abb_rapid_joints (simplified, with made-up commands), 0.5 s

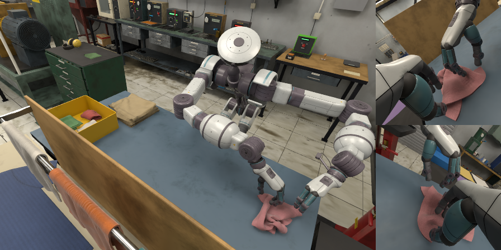R joints 123 -10 -87 73 82 -51 5, 660 480 46, 1 9 -100, 19 98 9, 38, tips 22 28 154, 30 87 155, 6 87 154. L joints 129 104 -96 108 110 -33 -26, 626 612 69, 31 -11 -94, -90 29 -33, 35, tips 21 -30 153, 30 -86 155, 6 -86 154. Torso joints 266. Base. Camera 1312 462 825, -65 -45 -61, -60 80 5
T_ROB_R: MoveAbsJ [122.6,-10.4,-86.7,72.7,81.7,-50.6,5.0], v10, fine, tool0;
T_ROB_R: g_MoveTo 38.5;
T_ROB_R: Set_thumb [21.7,28.5,153.6];
T_ROB_R: Set_index [29.7,87.4,154.7];
T_ROB_R: Set_middle [5.6,87.3,154.4];
T_ROB_L: MoveAbsJ [129.0,104.4,-95.7,108.3,110.2,-33.3,-26.3], v10, fine, tool0;
T_ROB_L: g_MoveTo 35.4;
T_ROB_L: Set_thumb [21.4,-30.3,153.2];
T_ROB_L: Set_index [29.8,-85.8,154.7];
T_ROB_L: Set_middle [6.2,-86.3,154.2];
Set_torso [266.0];
Set_base [0.0,0.0,0.0];

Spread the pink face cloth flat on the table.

T_ROB_R: MoveAbsJ [121.2,-10.4,-88.0,73.1,78.7,-49.2,8.1], v50, fine, tool0;
T_ROB_R: g_MoveTo 38.2;
T_ROB_R: Set_thumb [21.5,28.1,153.5];
T_ROB_R: Set_index [29.7,87.3,154.7];
T_ROB_R: Set_middle [5.6,87.2,154.5];
T_ROB_L: g_MoveTo 35.5;
T_ROB_L: Set_index [29.7,-85.9,154.7];
T_ROB_L: Set_middle [6.2,-87.1,154.3];
Set_base [0.0,-0.1,0.0];
